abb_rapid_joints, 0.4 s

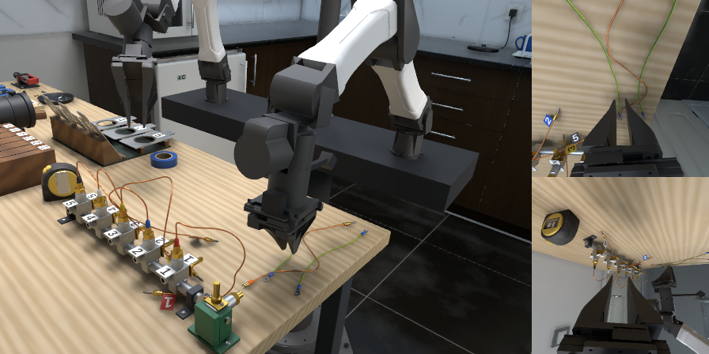R joints 19 19 103 9 70 -17, 512 -90 142, 55 56 -62, -72 70 -1, 25. L joints 1 51 64 58 91 9, 519 289 31, 13 2 -99, -14 99 0, 16. Camera 1013 584 419, -74 -52 -43, -60 80 6
T_ROB_R: MoveAbsJ [19.5,18.8,103.3,9.1,69.6,-17.3], vmax, fine, tool0;
T_ROB_R: g_MoveTo 24.8;
T_ROB_L: MoveAbsJ [1.0,50.5,64.4,57.8,91.2,8.9], vmax, fine, tool0;
T_ROB_L: g_MoveTo 16.0;

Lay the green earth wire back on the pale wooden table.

T_ROB_L: MoveAbsJ [1.0,52.4,63.1,57.1,91.2,6.9], vmax, fine, tool0;
T_ROB_L: g_MoveTo 13.0;
